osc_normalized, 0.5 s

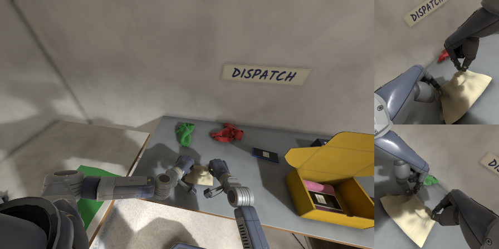R 489 -40 44, 37 21 -91, 84 33 42, 0, tips 15 39 126, 17 53 126, 7 45 63, -10 43 56, -22 42 51. L 485 57 45, 39 -19 -90, -86 27 -43, 0, tips 17 -38 125, 16 -54 126, 7 -45 63, -10 -43 56, -22 -42 51. Base. Head 10 42. Camera 115 15 683, 73 13 -67, 17 -98 0

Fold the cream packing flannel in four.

[-0.008, 0.000, -0.091, 0.003, 0.376, 0.000, 1.00, 0.000, 0.000, 0.000, 0.000, 0.000, 0.000, 0.000, 0.000, 0.000, 0.000, 0.000, 0.000, 0.000, 0.000, 0.000, -0.010, 0.000, -0.096, 0.006, 0.379, 0.000, 1.00, 0.000, 0.000, 0.000, 0.000, 0.000, 0.000, 0.000, 0.000, 0.000, 0.000, 0.000, 0.000, 0.000, 0.000, 0.000, 0.000, 0.000, 0.000, 0.000, 0.000]
